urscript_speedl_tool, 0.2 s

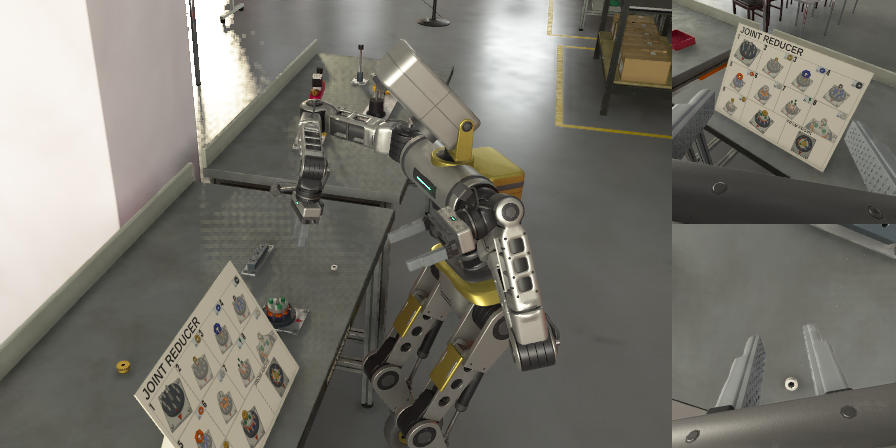R -81 1027 1685, -17 98 -6, -31 0 95, 33. L 140 741 1181, -93 29 -24, -22 10 97, 110. Base. Camera 1951, 1 50 86, 100 -2 0

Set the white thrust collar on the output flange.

speedl(in_tool([0.000, 0.000, 0.000, 0.00, 0.00, 0.00]), a=5) # right
rq_move(178) # right
speedl(in_tool([0.000, 0.000, 0.000, 0.00, 0.00, 0.00]), a=5) # left
rq_move(0) # left
set_base([-0.250, -0.003, 0.16])
